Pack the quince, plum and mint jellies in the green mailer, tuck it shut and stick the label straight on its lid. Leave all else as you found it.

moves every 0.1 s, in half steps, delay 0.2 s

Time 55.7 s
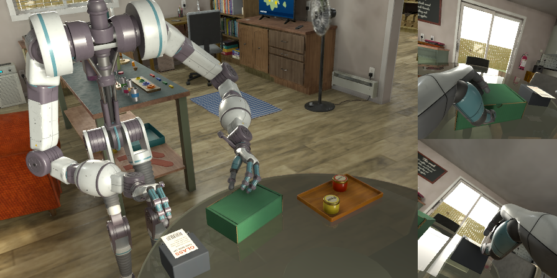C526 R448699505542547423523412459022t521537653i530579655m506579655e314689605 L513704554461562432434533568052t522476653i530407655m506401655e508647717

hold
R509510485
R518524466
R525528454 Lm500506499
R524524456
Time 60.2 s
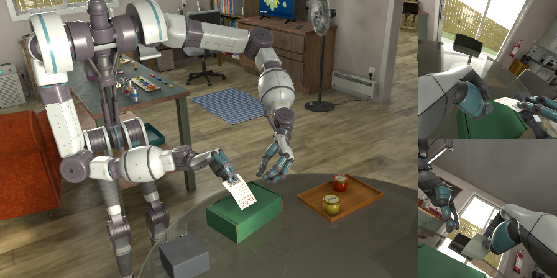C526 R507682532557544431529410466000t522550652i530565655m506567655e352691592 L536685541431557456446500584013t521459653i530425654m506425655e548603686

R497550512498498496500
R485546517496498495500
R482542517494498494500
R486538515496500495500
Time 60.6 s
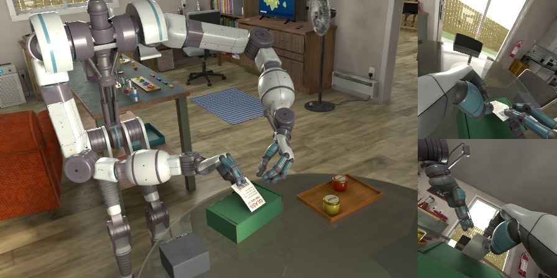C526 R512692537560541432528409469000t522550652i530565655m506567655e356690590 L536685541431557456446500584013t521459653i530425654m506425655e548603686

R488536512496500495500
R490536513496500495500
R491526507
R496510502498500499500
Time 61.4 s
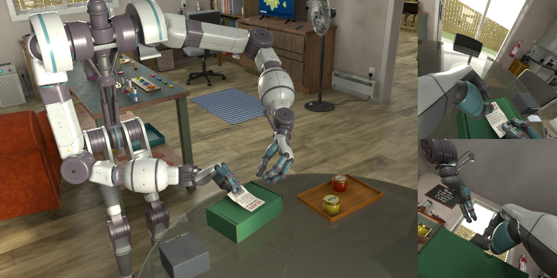C526 R509700541562536431524407473000t522550652i530565655m506567655e354690588 L536685541431557456446500584013t521459653i530425654m506425655e548603686

R503500502500506500500t502511497m500494497 L463524468
R504502505500506500500e514500508 L448534455
R502502501500506500500e510498506 L448534455
R502500501e509498505 L455538462
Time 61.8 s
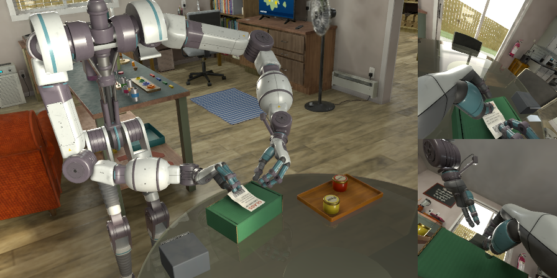C526 R509700541561536429523407473000t522550653i530565655m506567655e355690589 L531688537431557456447500585013t521459653i530425654m506425655e548605684

Re504500505 L466542475
L483540490
L494532499
L502526504
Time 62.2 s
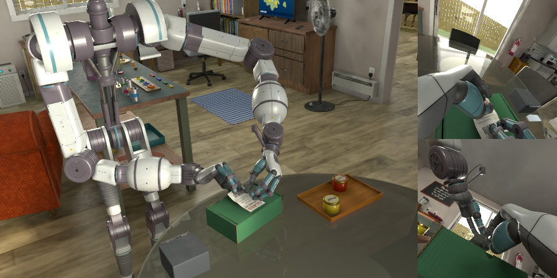C526 R509700541559536428523407472000t522550653i530565655m506567655e357690590 L523696530431557456447500585013t521459653i530425654m506425655e547612677

L505522503
L505516503
L502510504
hold
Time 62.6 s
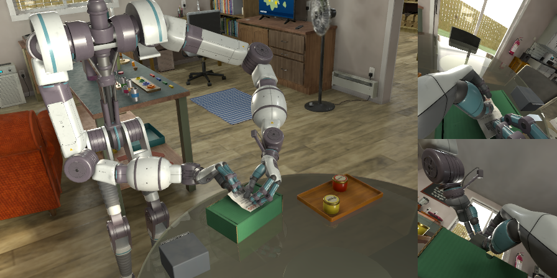C526 R509700541559536428523407472000t522550653i530565655m506566654e357690590 L523701530431557456447501585013t521459653i530425654m506426654e545617676

hold
hold
R500496500t501506498i499495498m500498498 Lm499498501
R499494502t501500500i500499500m500499500 L503510502
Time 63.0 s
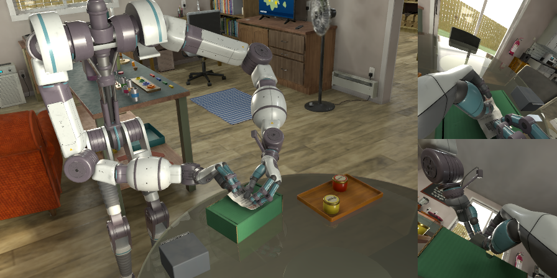C526 R509700541559536428523407472000t522550653i530565655m506566654e357690590 L523701531431557456447501585013t521459653i530425654m506426654e545618676

R497492505t500499500i500501500m500501500
R496492507 L502510504m498498502
R495492509t499500499i500502500m500502500 Lm498497502
R495494509i500502500m500502500
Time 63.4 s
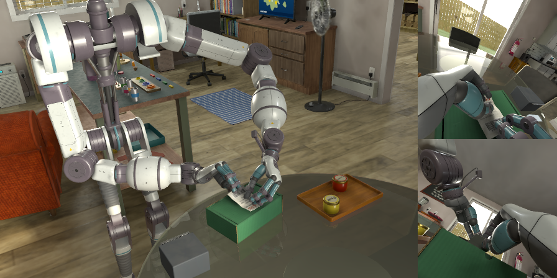C526 R509699541559536428523407472000t523546654i530566655m506566654e356690591 L523701530431557456447501585012t521459653i530425654m506427653e545618676

R495496509t499499499i500506500m500506500 Lm499496502
R496498507t499496499i500508500m500507500
Rt499495499m500506500 Lm499493503
R498498503t499497498
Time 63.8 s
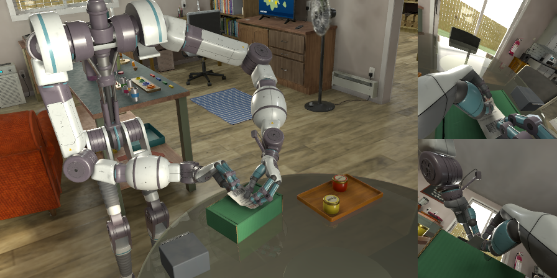C526 R508699542559536428523407472010t522541654i530571655m506572654e355691591 L523701531431557456447501585012t521459653i530425654m506429653e545618677

Lm498492504
Rt499501499 Lm498491504
Lm498490504
Rt498502500 Lm499489505
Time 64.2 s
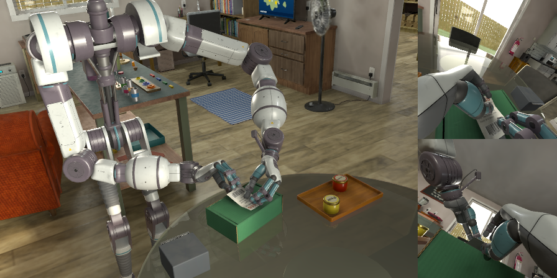C526 R508699542559536428523407472017t522537653i530575655m506575654e355691591 L523701531431557456447500585011t521459653i530425654m506429653e545618676

Lm499489505
R498500503t499503500 Lm499488505
Rt499503500 Lm499488505
Lm499487505
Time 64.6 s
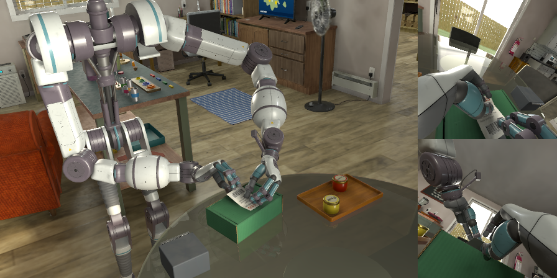C526 R508699543559536428523407472017t521538653i530575655m506575654e355691591 L523701531431557456447500585012t521459653i530425654m506428653e545617677

Rt499503499 Lm499486505
hold
R499500502 Lm498485505
hold
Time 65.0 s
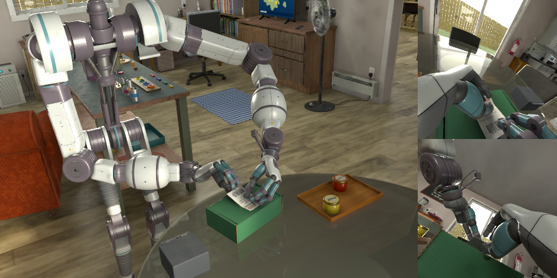C526 R507699543559536428523407472015t521540653i530575655m506575654e355691592 L523701531431557456447500585012t521459653i530425654m506427653e545617677

Lm498485505
hold
Lm498485506
Rt500502500
hold
Rt501500501
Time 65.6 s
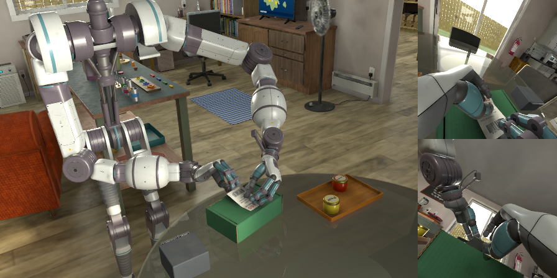C526 R507699543559536428523407472014t521540653i530575655m506575654e355691592 L523700531431557456447500585013t521459653i530425654m506426654e545617677

R501502498
R500502500
hold
hold
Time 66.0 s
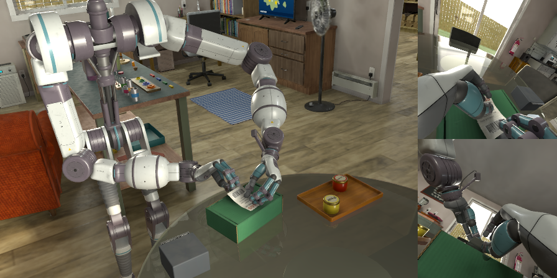C526 R507699544559536428523407472013t521541653i530575655m506575654e354691592 L523700531431557456447501585013t521459653i530425654m506425654e545617677

R501502498
Lm499486505
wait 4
R502504497
hold
Lm498486505
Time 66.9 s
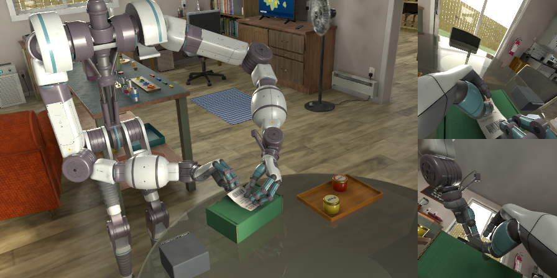C526 R507699544559536428523407472014t521541654i530575655m506575654e354691592 L523700531431557456447501585013t521459653i530425654m506425655e545617677

hold
hold
R482502522
R457498540502500501500e454506522 L500510500
R430484528506496506500e418506516 L497506501
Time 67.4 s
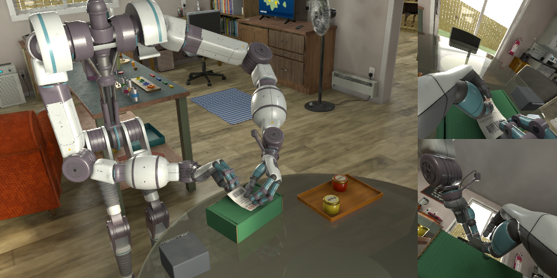C526 R506699545559536428523407472014t521541654i530575655m506575654e353691593 L523700531431557456447501585013t521459653i530425654m506425654e545617677

R416462492508492510500e398502499 L497502501
R412454452512488512500e391496483 L498496496
R417456429512488512500e399490470 L494488499
R424454417511490509500e413484459 L477482514m499496501
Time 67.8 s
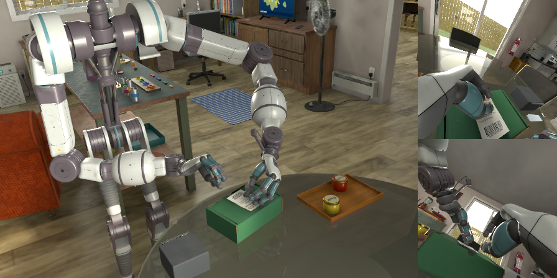C526 R490693546560543433530410468014t521541654i530575655m506575654e334692594 L523700531431557456446500584017t521459653i530425654m505417658e545616677

R430458423509490508500 L458478535m501506498
R443464440508492507500 L442488554m501512496
R455474459504494505500 L439498559m501511496
R477486479 L447512550
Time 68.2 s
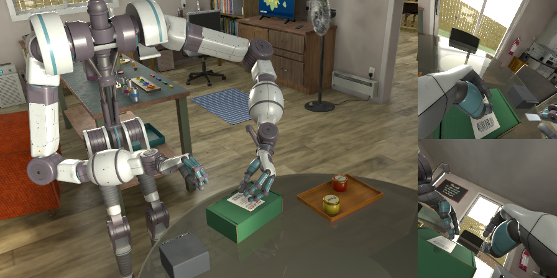C526 R476685531562551441537414465014t521541654i530575655m506575654e318688585 L516696537431558456446500584017t521459653i530425654m505419657e546612683

R492496490502500501500 L464522537
L480530521
L492530509
L501520498
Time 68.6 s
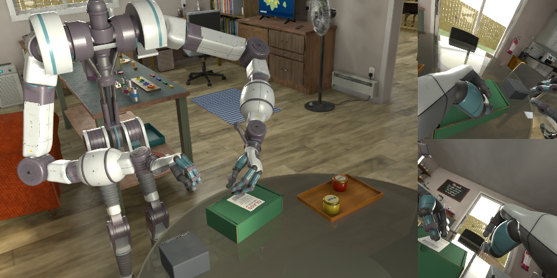C526 R473683529562553442539415464014t521541654i530575655m506575654e315687583 L508699545431558456446500584014t521459653i530425654m505425655e543614689

L509508489
L522506476m500499501
L537504462
L549502450m500495502
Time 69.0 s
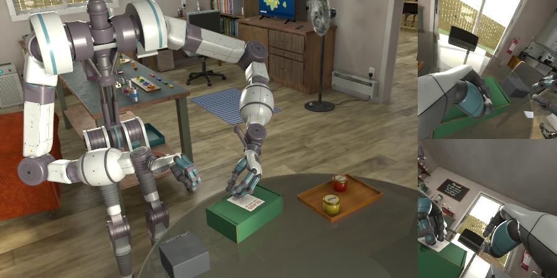C526 R473683529562553442539415464014t521541654i530575655m506575654e315687583 L509701543431557456447500585012t521459653i530425654m506429653e542617688

L552502445
L548500443m500493503
L541500443
L515500448m499493503
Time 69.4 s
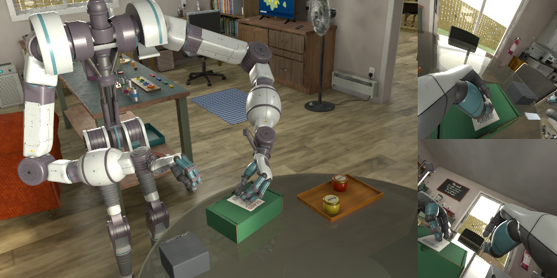C526 R473683529562553442539415464014t521541654i530575655m506575654e315687583 L518701533431557456447500585012t521459653i530425654m506428653e545617678

L486500461
L459502494m499494502
L447506529m500495502
L445508553
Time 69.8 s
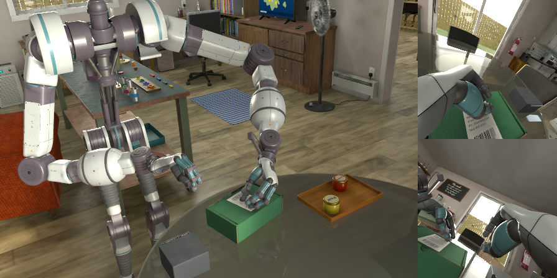C526 R473683528562553442539415464014t521541654i530575655m506575654e315687583 L517700526431557456447500585014t521459653i530425654m506423655e546617672

L444508562m500500501
L448508562m499503500
L461508561m499504499
L492510556m499507498
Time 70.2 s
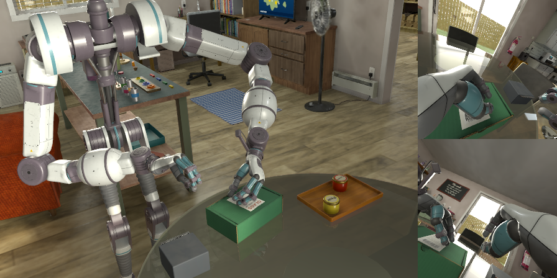C526 R473683529562553442539415464014t521541654i530575655m506575654e315687583 L506701537431558456446501584017t521459653i530425654m506418657e544618682

L527510551m499509497
L547510542m499508497e493490535
L548508529m500505498e496492523
L549506499e503496495
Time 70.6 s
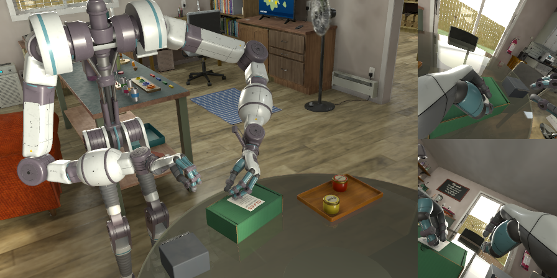C526 R473683529562553442539415464014t521541654i530575655m506575654e315687583 L507701545431557456447501584014t521459653i530425654m506425655e542618690

L551504470
L554502449m499497501
L553500443m499495502
L550500444m499493503
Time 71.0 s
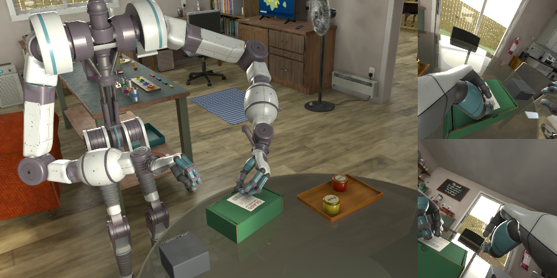C526 R473683529562553442539415464014t521541654i530575655m506575654e315687583 L518701542431557456447500585010t521459653i530425654m506431652e543617688

L545500448m499492504
L531502467m500492504
L514504485m500491504
Lm500491504
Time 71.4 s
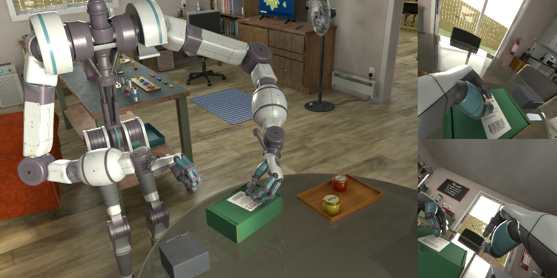C526 R473683529562553442539415464014t521541654i530575655m506575654e315687583 L526701533430557456447500585011t521459653i530425654m506429653e545618678

Lm499491504
Lm499491504
Rt500497500i499503500m500503501 L503490499t500504500i500496500m499487503
Rt500494500i499507500m500507501 L505466503t500507500i500493500m499482503
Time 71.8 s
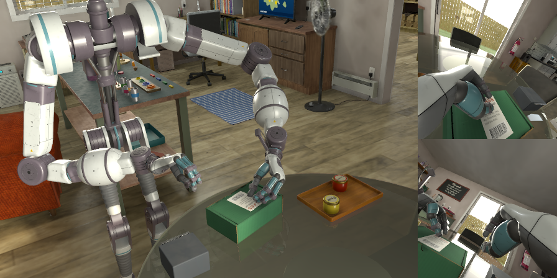C526 R473683529562553442539415464014t521541654i530575655m506575654e315687583 L526700533431557456447500585012t521459653i530425654m506427654e545618678

Rt500490500i500510500m500510500 L517444515500496500500t500510500i500490500m500482501
Rt500489500i500511500m500511500 L537436536501488498500t500511500i500489500m500493498
Rt500489500i500510500m500510500 L557446557501482498500t500510500i500490500m501498498
L566452565500478500500t500507500
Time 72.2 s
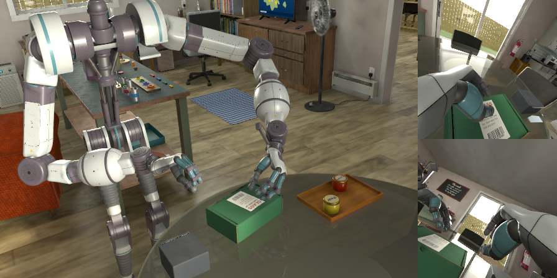C526 R473683528562553442539415464032t521532654i530585655m506585655e315687583 L530692535433558454444500583037t521468653i530415654m505408656e547609683

L566460565502478501500
L563460561502478501500
L555466552501482498500
L541476541501486498500
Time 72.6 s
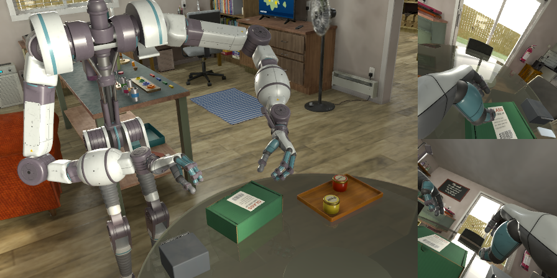C526 R473683529562553442539415464046t521525654i530591655m506591655e315687583 L544682548441558444431500573046t521475653i530409654m506408655e546599697

L524484526500492500500
hold
L503502502
hold
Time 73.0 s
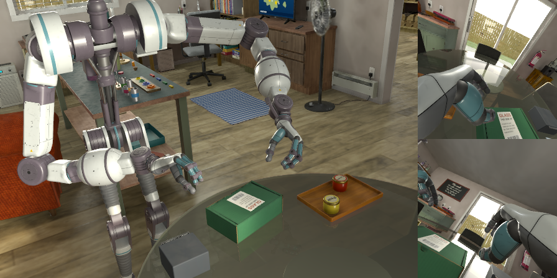C526 R473683529562553442539415464046t521525654i530591655m506591655e315687583 L550678554445559441427500568046t521475653i530409654m506408655e544594703

hold
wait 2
R499500502
hold
R499500502
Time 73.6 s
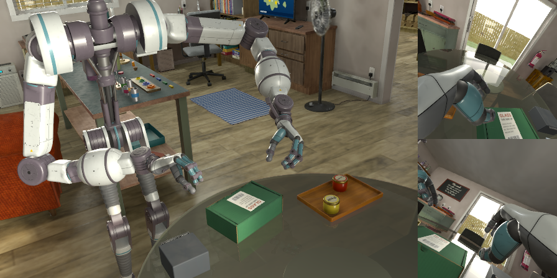C526 R473683529562553442539415464046t521525654i530591655m506591655e315687583 L550679554445559441427500568046t521475653i530409654m506408655e544595702

hold
hold
hold
hold
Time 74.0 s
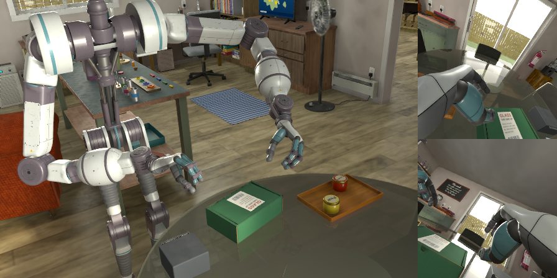C526 R473683529562553442539415464046t521525654i530591655m506591655e315687583 L550679554445559441427500568046t521475653i530409654m506408655e544595702

hold
hold
hold
hold
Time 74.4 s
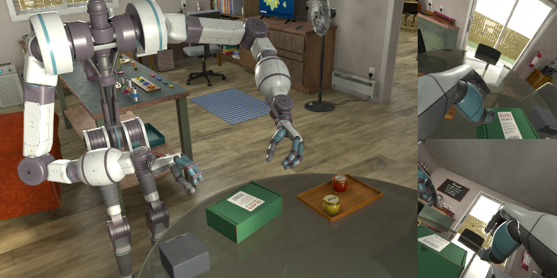C526 R473683529562553442539415464046t521525654i530591655m506591655e315687583 L550679554445559441427500568046t521475653i530409654m506408655e544595702

done
